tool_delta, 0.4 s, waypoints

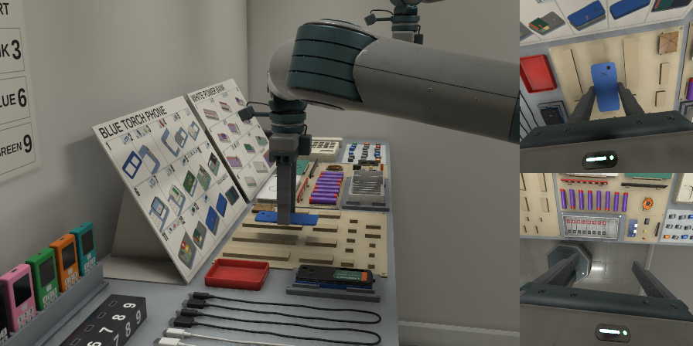R 355 178 1390, 0 100 0, 31 0 95, 128. L 48 356 1031, -1 100 0, 21 0 98, 54. Base. Camera 412, 0 26 97, 100 1 0

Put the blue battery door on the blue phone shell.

R500500500 L423370495501499500497 B500500500
